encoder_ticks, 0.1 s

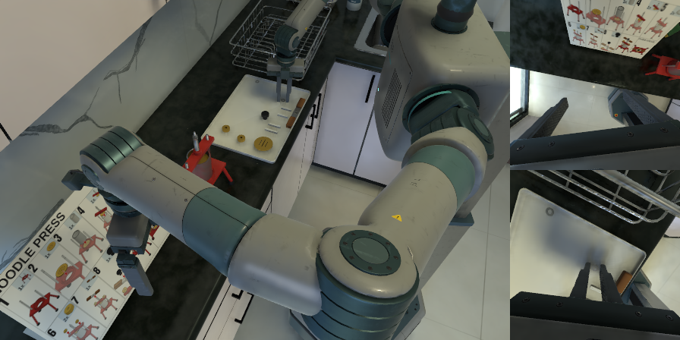R joints 59 81 -99 125 -119 61 -37, 355 -452 875, 0 0 -100, -100 2 0, 22. L joints 125 55 -122 95 -71 86 -146, 600 411 1231, 0 0 -100, 0 -100 0, 128. Torso joints 850. Camera 397 749 1891, 3 -64 -77, -100 -6 0
2714,2973,926,3465,691,2744,1623,22,3465,2676,665,3134,1235,3028,390,128,850

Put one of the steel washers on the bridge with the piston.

2713,2972,925,3464,690,2742,1607,22,3465,2676,664,3134,1235,3028,390,128,850
